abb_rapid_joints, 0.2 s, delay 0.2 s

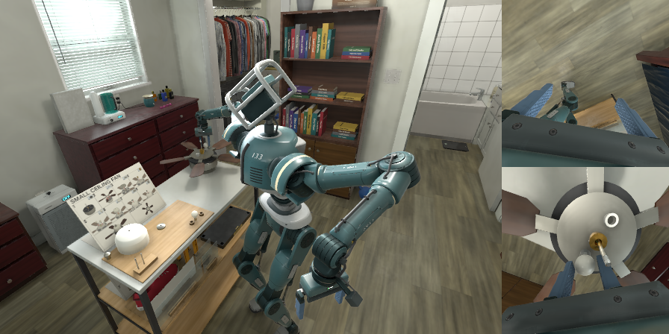R joints 72 119 -96 62 -72 75 -131, 51 -773 168, -1 -1 -100, 95 -31 -1, 39. L joints 46 128 -63 120 109 -69 75, 210 528 231, 1 -1 -100, 99 -16 1, 110. Torso joints 433. Base. Camera 559 822 906, -41 -77 -49, -87 49 -4
T_ROB_R: MoveAbsJ [71.7,119.0,-96.2,62.1,-72.0,74.8,-131.4], vmax, fine, tool0;
T_ROB_R: g_MoveTo 39.5;
T_ROB_L: MoveAbsJ [46.0,128.3,-63.0,119.7,108.9,-68.9,75.0], vmax, fine, tool0;
T_ROB_L: g_MoveTo 110.0;
Set_torso [433.1];
Set_base [0.0,0.0,0.0];

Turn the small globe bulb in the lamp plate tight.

T_ROB_R: MoveAbsJ [75.1,119.0,-96.4,62.0,-75.0,76.6,-146.9], vmax, fine, tool0;
